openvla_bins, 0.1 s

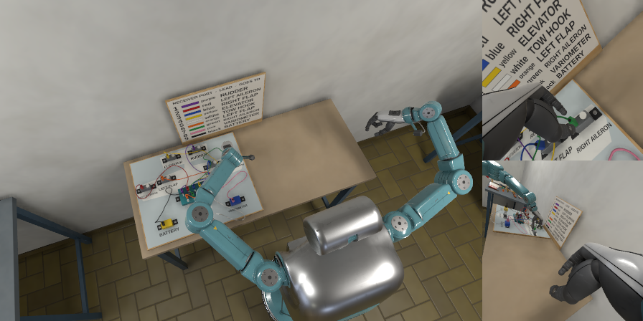R 555 -124 1282, -26 54 80, -85 -52 7, 15, tips 15 26 124, 15 68 126, 7 44 74. L -53 -19 1428, 2 43 90, 33 85 -41, 12, tips 15 -28 124, 15 -66 125, 7 -43 74. Base. Camera 1356, -2 -43 -90

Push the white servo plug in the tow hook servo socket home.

128 128 128 128 128 128 40 128 128 128 128 128 128 128 128 128 127 126 123 128 128 128 35 128 128 128 128 128 128 128 128 128 128 128 128
